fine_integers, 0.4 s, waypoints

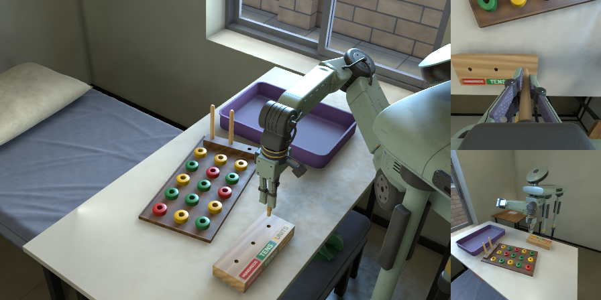R 428 245 131, 1 -1 -100, 40 -91 1, 11. Base. Camera -376 884 1065, 67 -42 -61, -51 -86 2
42769,24511,13128,30669,6480,74,1120,0,0,0

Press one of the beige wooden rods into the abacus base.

41907,25015,11888,30750,6503,-34,0,-25,13,0
